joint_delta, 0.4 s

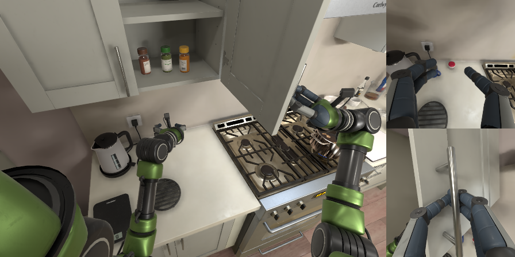R joints -2 46 79 126 -110 34, 620 10 651, 3 94 34, 100 -3 0, 0, tips 0 -5 144, 12 3 146, -12 3 146. L joints 17 4 132 20 -66 92, 600 392 392, 69 58 -42, 64 -77 0, 53, tips 0 35 145, 12 -35 147, -12 -35 147. Torso joints 816. Camera 111 38 914, 67 33 -66, 44 -90 0

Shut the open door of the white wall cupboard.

R500501498500500499501t500501500i500498499m500500500 L577420465635566360501t500500500i500499500m500500500
